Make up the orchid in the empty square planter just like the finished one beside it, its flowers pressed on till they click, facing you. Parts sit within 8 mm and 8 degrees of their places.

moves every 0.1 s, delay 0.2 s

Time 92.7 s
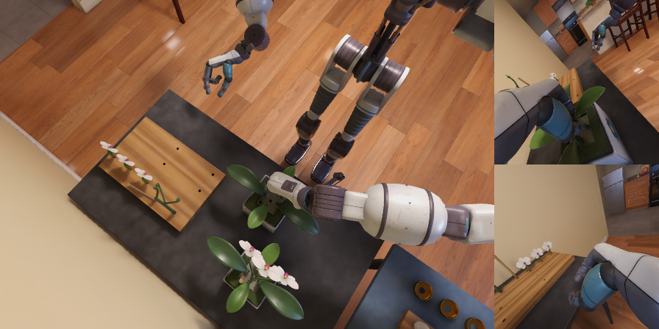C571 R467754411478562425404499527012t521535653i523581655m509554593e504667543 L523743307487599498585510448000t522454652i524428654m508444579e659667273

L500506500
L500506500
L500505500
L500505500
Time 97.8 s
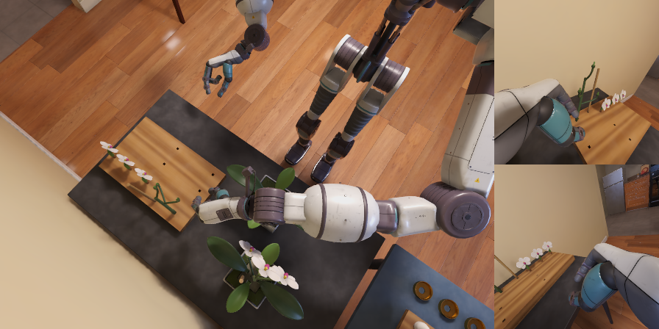C571 R467754411478563425404499527012t521535653i523581655m509554593e504667543 L464727299460576552580501560012t522465654i523419655m509446593e622685285

L473510486507484507500
L473510486506485507500
L473510489505486507500
L476511495504488507500
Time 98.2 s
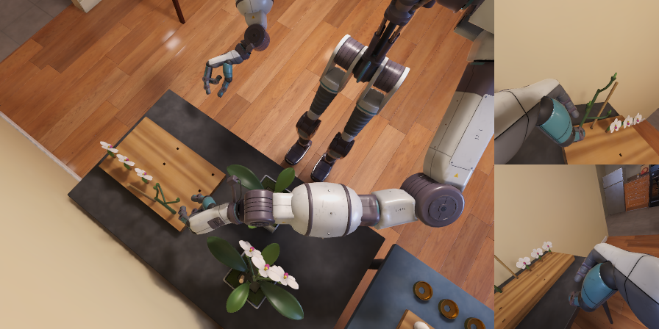C571 R467754411478563425404499527012t521535653i523581655m509554593e504667543 L450730292440564548562499578012t522465654i523419655m509446593e614696295

L481513501502492505500
L486511505500496502500e487511517
L492507504e492504509
Le498502504
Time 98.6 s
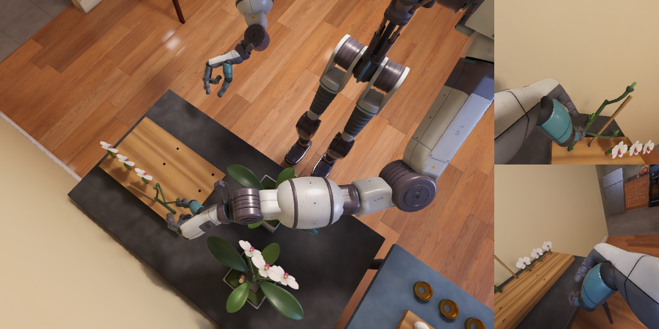C571 R467754411478563425404499527012t521535653i523581655m509554593e504667543 L442734290431557544553499585012t522465654i523419655m509446593e607703305

L500501501500499500500
hold
hold
hold
